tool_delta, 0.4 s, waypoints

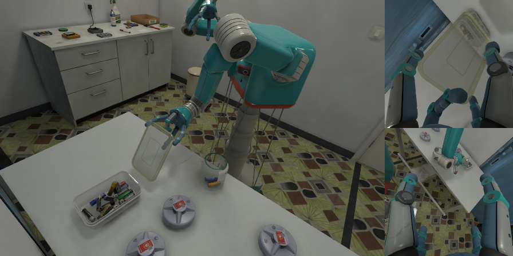R 75 202 1012, -13 65 -75, -92 21 33, 126, tips 0 -73 123, 72 0 123, 0 72 123, -72 0 123. L -58 439 537, -63 17 -76, 10 99 14, 49, tips 0 80 120, 63 0 126, 0 17 79, -66 0 125. Camera 615, 6 61 79, 99 -10 0

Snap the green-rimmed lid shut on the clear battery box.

R500500500 L499516506500500500501t500500500i484500503m500500500r518500503
